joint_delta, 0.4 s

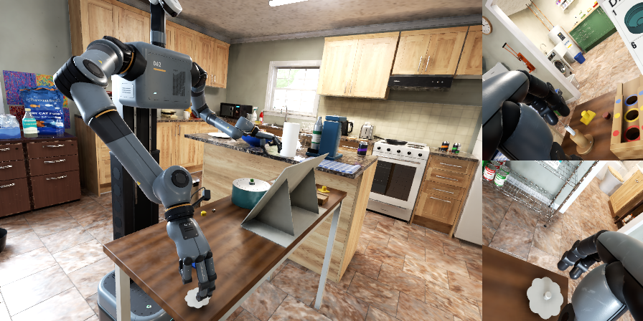R joints 53 55 -98 67 28 -30 100, 655 -375 57, 1 0 -100, 93 -37 1, 72, tips 17 3 124, 28 91 125, 6 91 125, -13 40 67. L joints -37 44 -2 120 -25 -38 73, 433 458 201, 36 23 -90, -83 -36 -42, 50, tips 17 -14 124, 27 -80 125, 6 -80 125, -13 -40 66. Torso joints 815. Camera 955 -721 451, -51 83 -24, 84 54 9

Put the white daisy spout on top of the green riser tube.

R495475499461512511493501t500500500i500500500m500501500r500500499 L501501500500501500500501t500500500i500500500r500500500
